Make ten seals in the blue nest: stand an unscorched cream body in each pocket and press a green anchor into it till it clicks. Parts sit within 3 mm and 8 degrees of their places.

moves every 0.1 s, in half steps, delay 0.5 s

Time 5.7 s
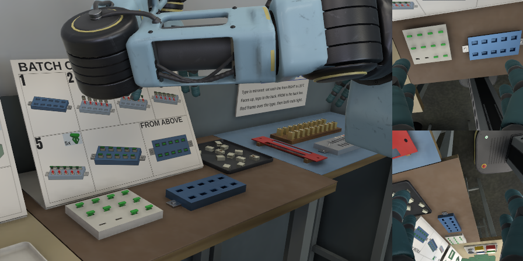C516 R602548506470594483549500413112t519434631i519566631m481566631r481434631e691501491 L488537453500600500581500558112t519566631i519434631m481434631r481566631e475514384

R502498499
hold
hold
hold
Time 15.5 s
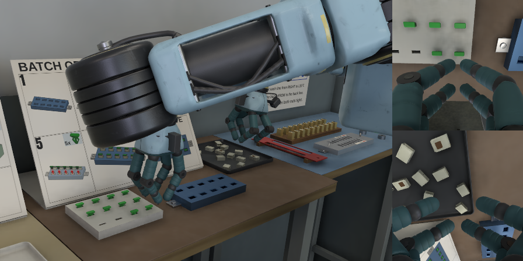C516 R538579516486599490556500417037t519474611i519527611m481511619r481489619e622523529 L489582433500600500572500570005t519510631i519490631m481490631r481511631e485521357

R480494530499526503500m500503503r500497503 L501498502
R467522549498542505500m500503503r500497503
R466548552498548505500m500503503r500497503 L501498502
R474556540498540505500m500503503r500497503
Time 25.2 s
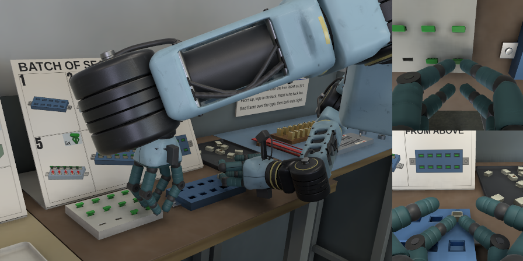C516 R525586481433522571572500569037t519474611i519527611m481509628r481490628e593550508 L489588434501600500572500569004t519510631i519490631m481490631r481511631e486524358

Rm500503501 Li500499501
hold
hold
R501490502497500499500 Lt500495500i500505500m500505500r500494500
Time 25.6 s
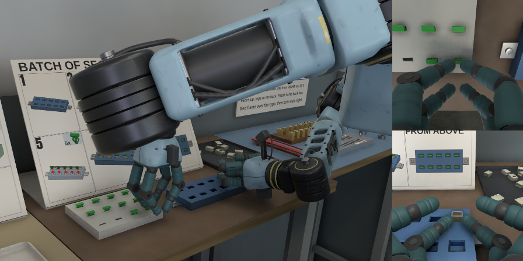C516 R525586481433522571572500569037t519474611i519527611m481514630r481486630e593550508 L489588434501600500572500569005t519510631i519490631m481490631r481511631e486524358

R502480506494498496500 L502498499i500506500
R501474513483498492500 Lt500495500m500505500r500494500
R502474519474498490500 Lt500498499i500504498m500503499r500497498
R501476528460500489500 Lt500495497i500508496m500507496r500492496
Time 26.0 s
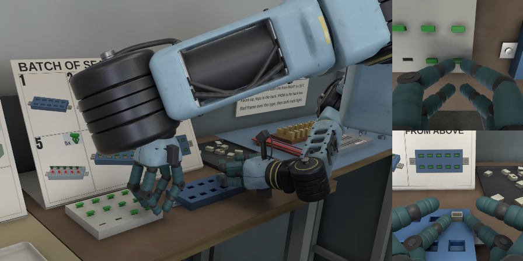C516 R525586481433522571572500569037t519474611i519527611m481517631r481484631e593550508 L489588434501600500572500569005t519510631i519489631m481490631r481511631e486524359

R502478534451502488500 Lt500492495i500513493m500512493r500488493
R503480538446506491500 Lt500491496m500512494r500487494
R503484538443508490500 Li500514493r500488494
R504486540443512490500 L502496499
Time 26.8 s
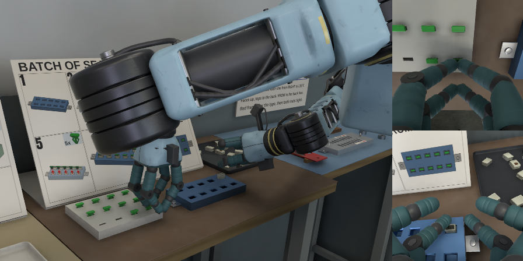C516 R525580488437551558574516566037t519474611i519527611m481517631r481484631e600542518 L489588434501600500572500569000t519507631i519492631m481494630r481505631e486524358

R506500539447520484500 L503478501
R506502539448522481500 L512474512
R506502539449524478500 L526468530
R505504537451528477500 L549466559
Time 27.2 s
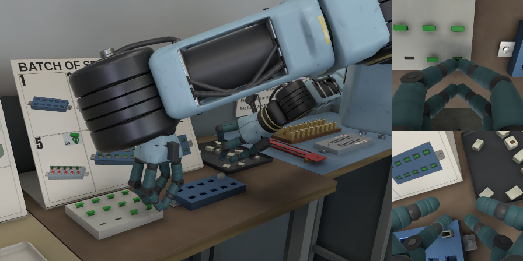C516 R525579495445572543580530552037t519474611i519527611m481517631r481484631e608533525 L489586434501600500572500569000t519507631i519492631m481494630r481505631e485523358

R505506537452528475500 L572466587
R506510534454530474500 L585474603
R506512534454530474500 L590480609501500502500
R507512532457532471500 L591486611
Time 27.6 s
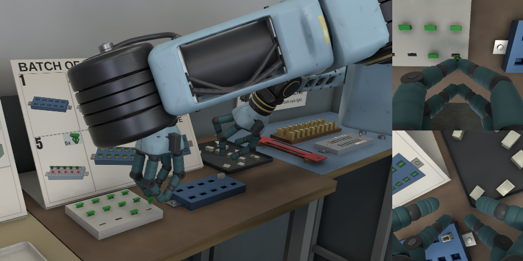C516 R526580501458587524589534531037t519474611i519527611m481517631r481484631e613525529 L490582435501600500572500569000t519507631i519492631m481494630r481505631e485522359

R506514530459532470500 L593490610
R506516524466534471500 L593498610
R508518518472534475500 L589504605
R507518512481530482500 L575510588
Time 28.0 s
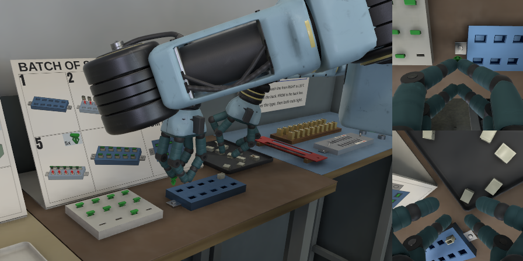C516 R527582507474596504596526507037t519474611i519527611m481517631r481484631e614521531 L501577450501600499572500569000t519507631i519492631m481494630r481505631e485523373

R507516506491524489500 L555514563
R504510500498516494500 L532512534
hold
hold
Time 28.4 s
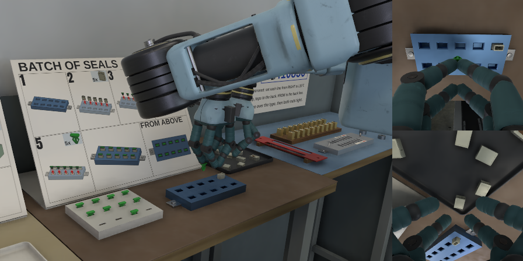C516 R529585512489598485598508483037t519474611i519527611m481517631r481484631e610522531 L517576469500600499572501569000t519507631i519492631m481494630r481505631e492523394

hold
hold
hold
hold
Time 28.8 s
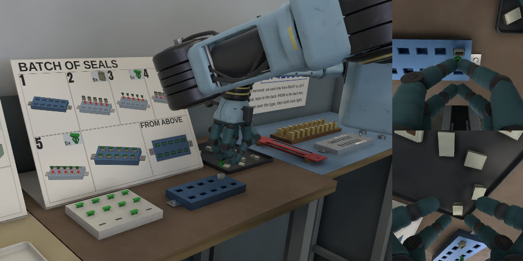C516 R530587514494598480595500470037t519474611i519527611m481517631r481484631e609523530 L526578480500600499572501569000t519507631i519492631m481494630r481505631e501523407

hold
R499498494
hold
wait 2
R501508497 L501508497t500490495i500516492m500514493r500486493
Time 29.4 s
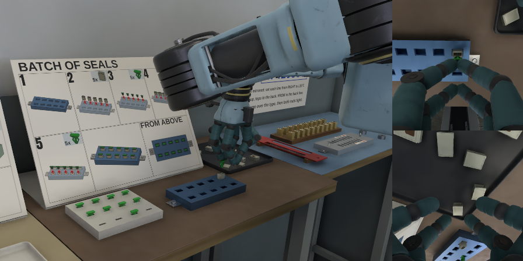C516 R530588514494598480595500470037t519474611i519527611m481517631r481484631e609523530 L526578480500600500572500569000t519507631i519492631m481494630r481505631e501523407

R501518497 L503516497t500485492i500523487m500520488r500479488
R501524497 L502520495i500524486m500521488r500478487
R501522497 L502518495
R501516497 L500514496
R501510497 L501510497
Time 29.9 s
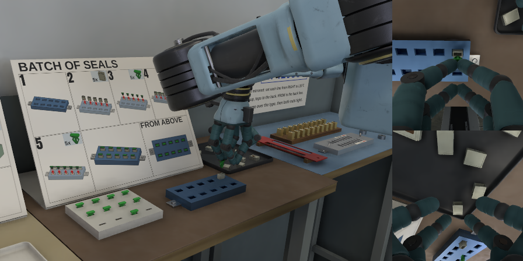C516 R530587513494598480595500470037t519474611i519527611m481517631r481484631e609523530 L526578480500600500572500569000t519507631i519492631m481494630r481505631e501523407

L501510497
L501508497
L501506497
hold
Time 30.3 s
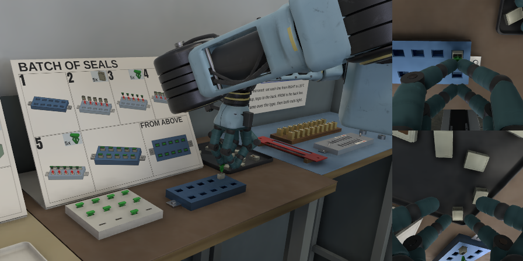C516 R530591513494598480595500470037t519474611i519527611m481517631r481484631e608525530 L526582480500600500572500569000t519507631i519492631m481495630r481505630e502524407

hold
hold
L501506497
L501514497
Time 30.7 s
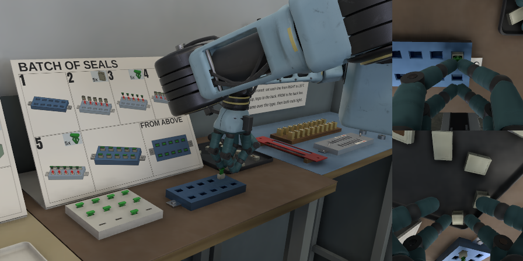C516 R530593513494598480595500470037t519474611i519527611m481517631r481484631e608525530 L526583480500600500572500569000t519507631i519492631m481495630r481505630e502525407

L501520497
L501518497
L501512497
hold
hold
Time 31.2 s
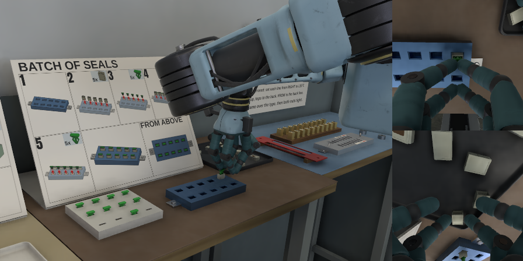C516 R530592513494598480595500470037t519474611i519527611m481517631r481484631e608525530 L526584480500600500572500569000t519507631i519492631m481495630r481505630e502525407

hold
Rm500491497r500509497
hold
Rm500491497r500508497
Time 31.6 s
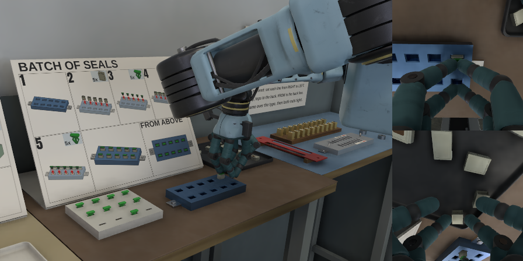C516 R530592513494598480595500470037t519474611i519527611m481517631r481484631e608525530 L526586480500600500572500569000t519507631i519492631m481495630r481505630e503526407

Rm500493498r500507498
Rm500493498r500507498
Rm500493497
Rr500507497
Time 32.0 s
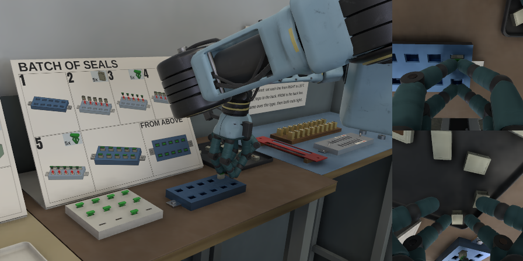C516 R530592513494598480595500470037t519474611i519527611m481515630r481485630e608525530 L526586480499600500572500569000t519507631i519492631m481495630r481505630e503526407

hold
hold
hold
hold
R500500500
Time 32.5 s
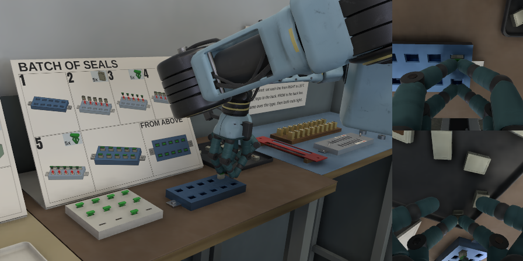C516 R530592513494598480595500470037t519474611i519527611m481508629r481492629e608525530 L526586480499600500572500569000t519507631i519492631m481495630r481505630e503526407

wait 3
R496486491503496503500m500495498r500504498 L501500497t500486492i500522487m500519489r500481488
R493470483507490506500 L501494497t500493496i500513493m500510495r500490494
R488460472514480513500 L501486497t500501499i500501498m500499499r500501499
R488462466524472520500 L498478494t500504501i500497500m500495501r500505501
R487468460530466524500m500496498 L486472482t500504501
R486472456534464524500 L466472467e473498468
R485476454535464522500 L439474444t500501500
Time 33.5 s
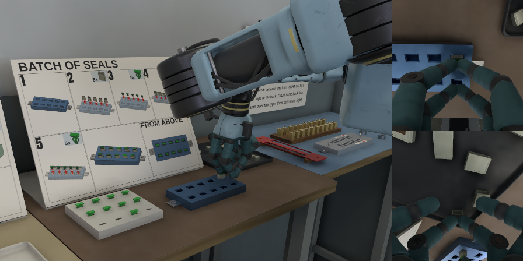C516 R529591512493598481596502472037t519474611i519527611m481508628r481492629e608525530 L526586480500600500572500569000t519507631i519492631m481494630r481505630e503526407

R482480453537464521500 L413480424r500501500
R484482452538464518500 L399486411
R484484452540466518500 L394490406
R486484452539466516500 L394494404
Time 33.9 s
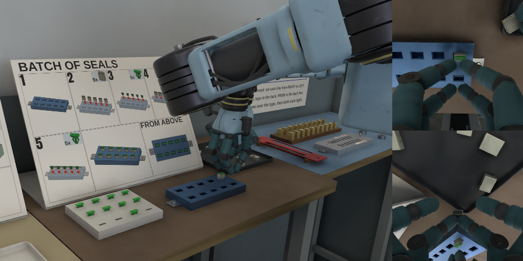C516 R527585507483598495598517491037t519474611i519527611m481508628r481492629e609523530 L524582478500600500572500569004t519511631i519490631m481490631r481509631e500524405

R488486451541468515500 L394498404499500498500
R488488453542470512500 L392504405
R488490453544472512500 L397508407
R488492453545472509500 L415514423
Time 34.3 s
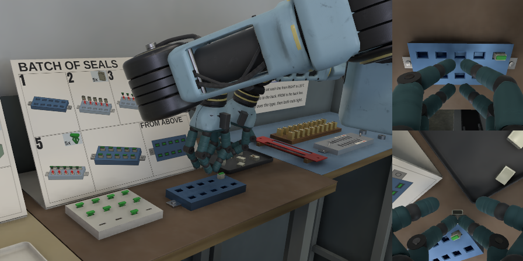C516 R524582501472596510596526513037t519474611i519527611m481508628r481492629e608525530 L510580467500600501572500569005t519511631i519490631m481490631r481510631e493524394

R488494453545474509500 L439516444
R489496455546476506500 L466514467
R491498454546476506500e438522468 L485508485
R492502456546478506500e430512469
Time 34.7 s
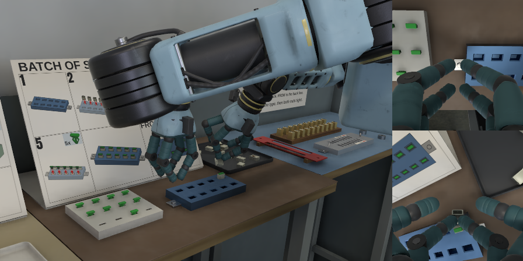C516 R521580494461588526589528537037t519474611i519527611m481508628r481492629e602528528 L492580451501600501572499569005t519511631i519490631m481490631r481510631e486522376

R493504457546482506500
R495508463544486507500
R497510467540492507500
R501510476530496509500
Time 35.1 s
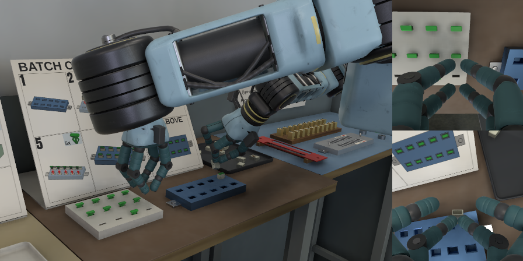C516 R518579485451576544579517559037t519474611i519527611m481508628r481492629e591534522 L482582442501600501572499569005t519511631i519490631m481490631r481510631e484520365

R502510484519500509500
R503506492512502508500
hold
R502500499501500502500
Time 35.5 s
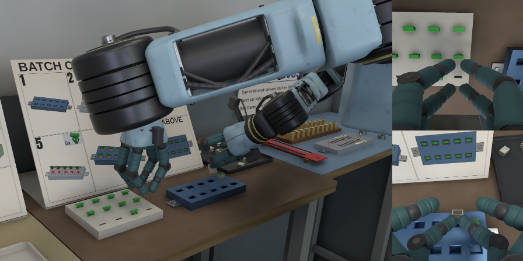C516 R517579480445562555573505568037t519474611i519527611m481508628r481492629e583536518 L482582442501600500572499569005t519511631i519490631m481490631r481510631e484521365

hold
hold
R502500499
hold
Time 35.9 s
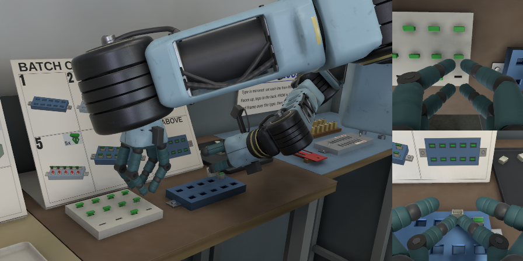C516 R517581477442552562573500569037t519474611i519527611m481508628r481492629e578539513 L482582442501600500572499569005t519511631i519490631m481490631r481510631e484520365

hold
R504500498
hold
hold
hold
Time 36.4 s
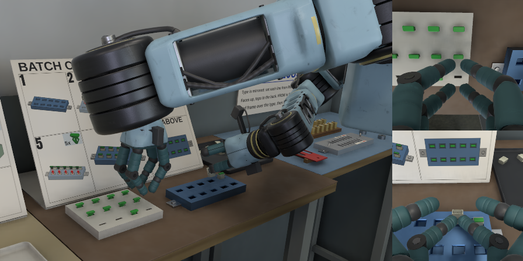C516 R517581477441552562573500569037t519474611i519527611m481508628r481492629e578539512 L482582442501600500572499569005t519511631i519490631m481490631r481510631e484521365

R503504501499498498500 L504510498498500501500
R504508500497498497500 L504520498
R503512503497498497500 L504526498
R500512504 L504522498
R499512503503500503500 L502518499
R502510499510500509500 L502512499501500502500
R506508493519498518500 L502508499
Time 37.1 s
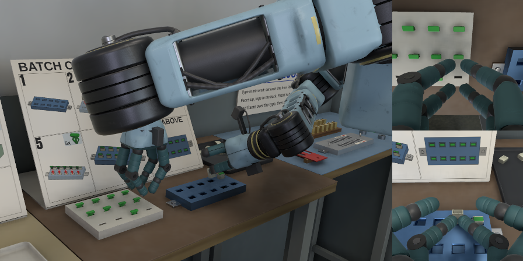C516 R517581477441553562572500569037t519474611i519527611m481508628r481492629e578539512 L482583442501600500572500569005t519511631i519490631m481490631r481510631e484521365

R511508491526498526500
R511508491532500530500
R510510489532500530500e495528463
R509510492525500524500e504528468
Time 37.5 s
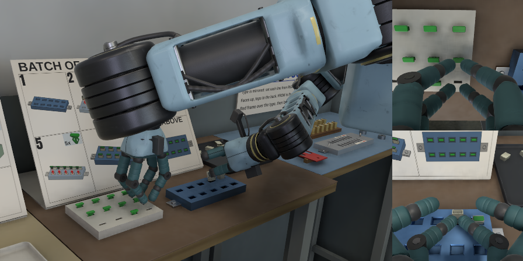C516 R517583478441553561572500569037t519474611i519527611m481508628r481492629e579539513 L482587441501600499572500569005t519511631i519490631m481490631r481510631e485522366

R508508492516500517500e512526477
R507504495508500509500e510516487
hold
hold
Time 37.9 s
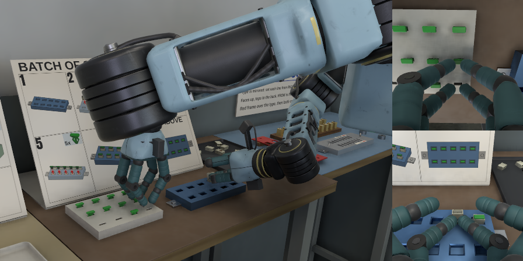C516 R518585476434531568572500569037t519474611i519527611m481508628r481492629e577543507 L482588441500600500572500569005t519511631i519490631m481490631r481510631e485522366

hold
L502490499
L502480499
L502472499
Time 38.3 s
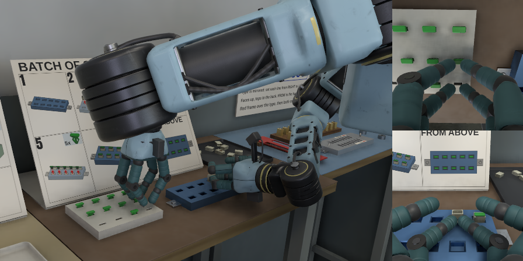C516 R519586476432521570572500569037t519474611i519527611m481508628r481492629e578546504 L482588441500600500572500569005t519511631i519490631m481490631r481510631e485523366

L502470499
L502474499
L502480499
hold
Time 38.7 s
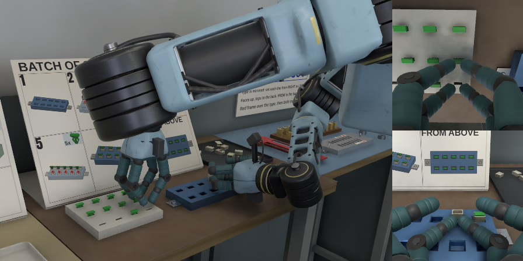C516 R519586476432521570572500569037t519474611i519527611m481508628r481492629e578546504 L482587441500600500572500569005t519511631i519490631m481490631r481510631e485522366

hold
hold
hold
Rm500502500r500498500
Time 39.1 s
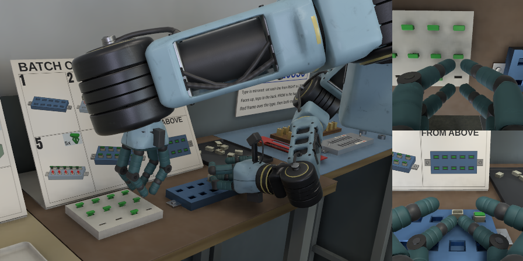C516 R519586476432521570572500570037t519474611i519527611m481508628r481492629e578546504 L482582441500600500572500569005t519511631i519490631m481490631r481510631e484520365

hold
hold
Rm500503500r500498500
Rm500504501r500496501
Rm500505502r500495502
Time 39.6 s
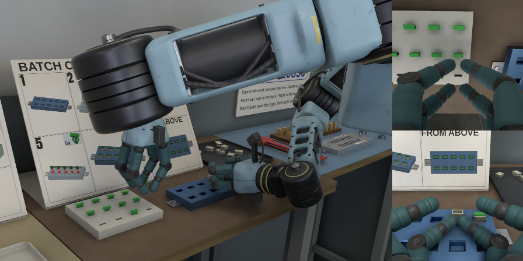C516 R519586476432521570572500570037t519474611i519527611m481508628r481492628e578546504 L482582441500600500572500569005t519511631i519490631m481490631r481510631e484520365

hold
Rm500503501r500496501
Rm500503501r500497501
hold
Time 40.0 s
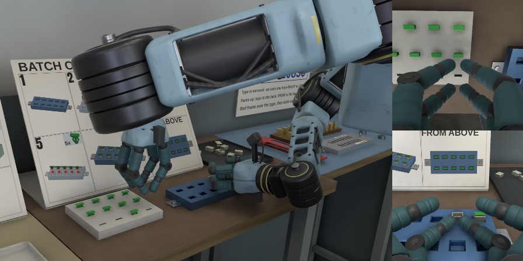C516 R519586476432521570572500570037t519474611i519527611m481511628r481489629e578546504 L482582441500600500572500569005t519511631i519490631m481490631r481510631e484520365

hold
R503482512494500496500
R504464524483502496500
R510456548457508506500
R514458568431518517500 L503498501
R518466582413530526500
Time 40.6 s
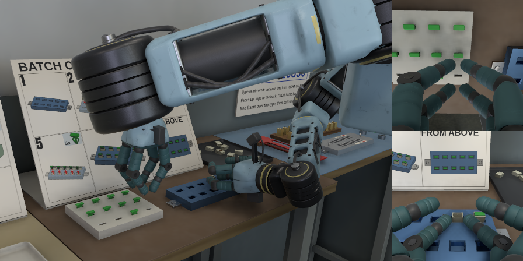C516 R519586476432521570572500570037t519474611i519527611m481516631r481484631e578546504 L482582441500600500572500569005t519511631i519490631m481490631r481510631e484520365

R520474587407538531500
R520484587409546531500
R518490588410552530500
R518496588413558526500
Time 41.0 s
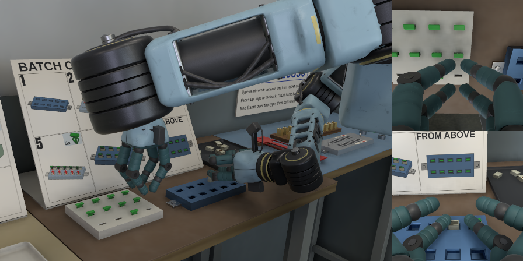C516 R519582479433528569573506568037t519474611i519527611m481516631r481483631e581543510 L482582441500600500572500569005t519511631i519490631m481490631r481510631e484520365

R517500586414562524500
R518502583417566520500
R517504580421572519500
R514506579424578515500
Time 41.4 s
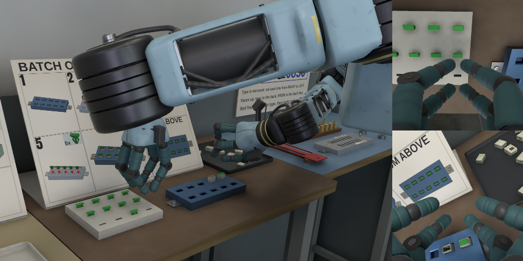C516 R522578493440553560579547538037t519474611i519527611m481516631r481483631e598536523 L482582442500600500572500569005t519511631i519490631m481490631r481510631e484520365

R513508575426582510500
R509510572429586507500
R507510571434588504500
R501512569437592501500
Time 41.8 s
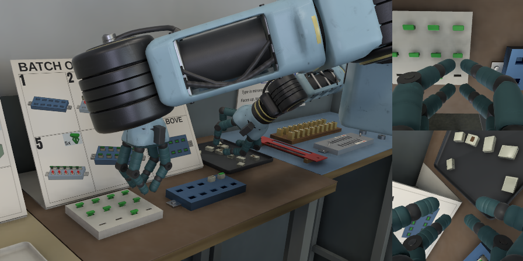C516 R526578510451575545572564473037t519474611i519527611m481516631r481483631e614523530 L482582442500600500572500569005t519511631i519490631m481490631r481510631e484520365

R496514567443594498500
R487518562448598496500
R481522558455598497500e455522497
R477524547468584501500
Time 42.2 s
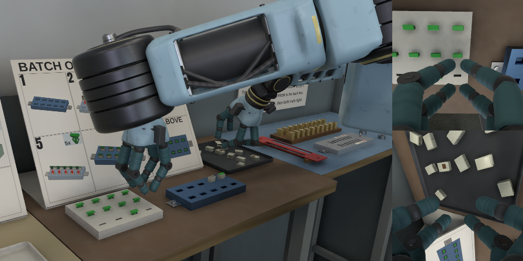C516 R528580521463587532546547425037t519474611i519527611m481517631r481483631e618519531 L482582442500600500572500569005t519511631i519490631m481490631r481510631e484520365

R477522534481564502500
R486514517493538503500
R493506505
hold
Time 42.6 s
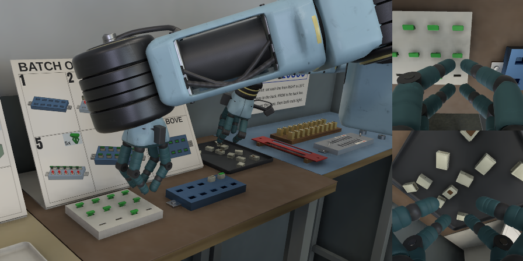C516 R527584534478597514489512401037t519474611i519527611m481517631r481483631e614521531 L482582442500600500572500569005t519511631i519490631m481490631r481510631e484520365

hold
hold
hold
hold
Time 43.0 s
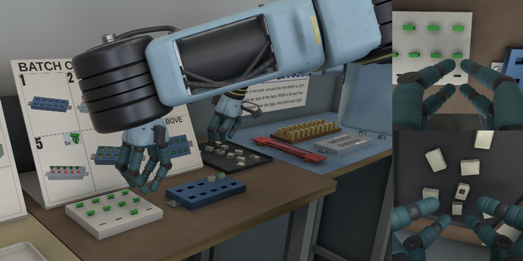C516 R524587540482598509454500411037t519474611i519527611m481517631r481483631e610523531 L482582442500600500572500569005t519511631i519490631m481490631r481510631e484520365

hold
R501496497
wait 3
R501510497499500498500 L498512496
R502520495 L498524496
